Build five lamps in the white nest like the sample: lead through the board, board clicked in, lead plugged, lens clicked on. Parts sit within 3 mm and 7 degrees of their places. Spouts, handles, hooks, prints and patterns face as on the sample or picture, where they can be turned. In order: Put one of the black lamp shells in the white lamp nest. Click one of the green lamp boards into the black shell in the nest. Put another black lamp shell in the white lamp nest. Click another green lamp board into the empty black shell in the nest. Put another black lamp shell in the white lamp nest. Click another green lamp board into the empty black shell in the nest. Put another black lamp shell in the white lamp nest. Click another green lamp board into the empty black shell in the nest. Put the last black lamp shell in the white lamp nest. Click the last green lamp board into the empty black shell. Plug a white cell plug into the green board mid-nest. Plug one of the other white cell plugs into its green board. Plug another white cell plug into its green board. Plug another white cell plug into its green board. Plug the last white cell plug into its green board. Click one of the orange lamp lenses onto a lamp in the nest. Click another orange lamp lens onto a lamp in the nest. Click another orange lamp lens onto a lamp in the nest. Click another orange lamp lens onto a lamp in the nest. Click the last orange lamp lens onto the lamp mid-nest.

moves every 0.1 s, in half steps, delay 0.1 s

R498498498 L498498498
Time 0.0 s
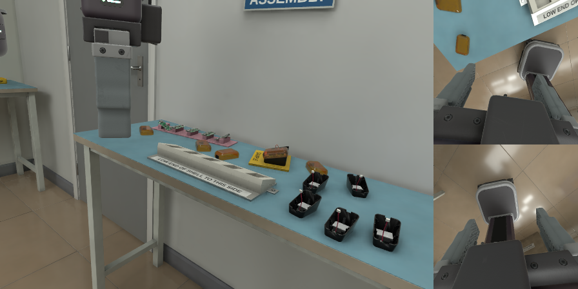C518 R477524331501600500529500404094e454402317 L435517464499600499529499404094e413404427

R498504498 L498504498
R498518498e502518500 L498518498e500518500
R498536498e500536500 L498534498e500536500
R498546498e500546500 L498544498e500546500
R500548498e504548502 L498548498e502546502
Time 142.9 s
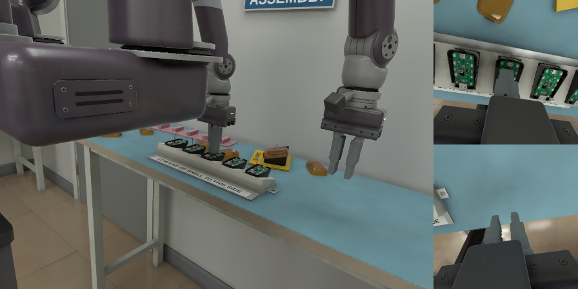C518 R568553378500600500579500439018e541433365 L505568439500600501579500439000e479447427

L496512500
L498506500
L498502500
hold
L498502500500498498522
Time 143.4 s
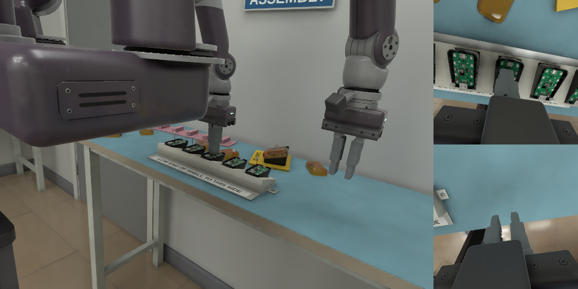C518 R568553379500600500579500439018e541433365 L505568439500600500579500439000e479447427

hold
L496502500500500500500
hold
L498494500
L500484502
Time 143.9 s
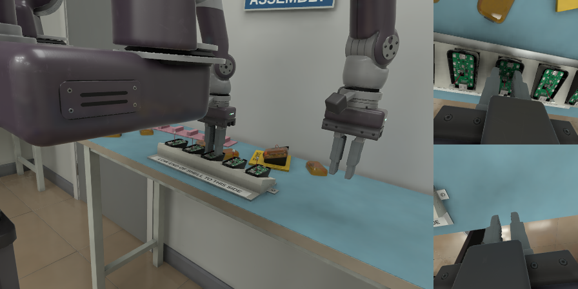C518 R568553379500600500579500439018e541433365 L505568439500600500579500439022e479447427

L503472506
L505472511
L507478513
L505486509
hold
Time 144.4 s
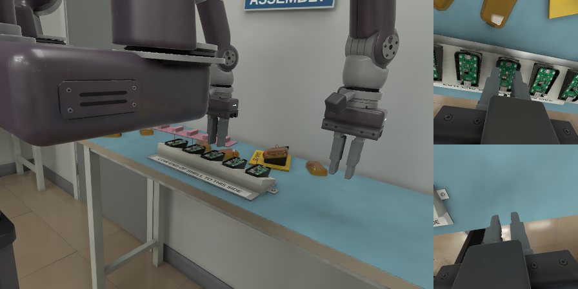C518 R568553378500600500579500439018e541433365 L507563441500600500579500439022e477444427

hold
hold
R487498513 L498494500502500496496
R475500530 L498488500505500490500
R456500554 L494480501508500481500
R440500572 L489476505511500475500
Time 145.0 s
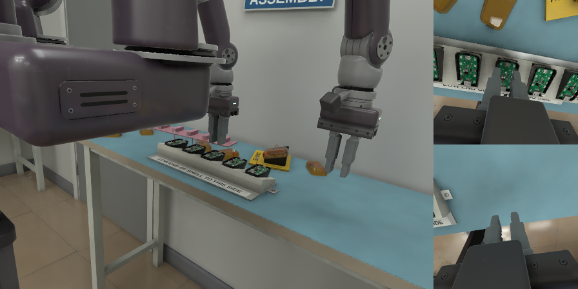C518 R565553383500600500579500439018e538433369 L507561441505600503579498439018e475440426

R431502583 L483480510513502471500
R429502585502502498500 L478488514515500471500
R438504576511502491500 L472494517517500472500
R447504565522500482500 L468496519519500472500
R459504550533500475500e449502503 L468496519521500472500e496508520
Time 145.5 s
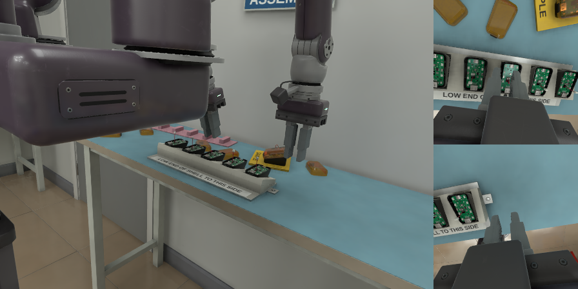C518 R550554402503600503579499439018e528433380 L503558444528595514577487438018e470436427

R466502541541500472500e451510489 L468498519521498474500e506506515
R468504537543500472500 L470500517523498476500
R466502539545498475500 L472500519526496481500
R470502535545498477500 L474498515526496485500
R473502531541498478500 L479498512523496490500
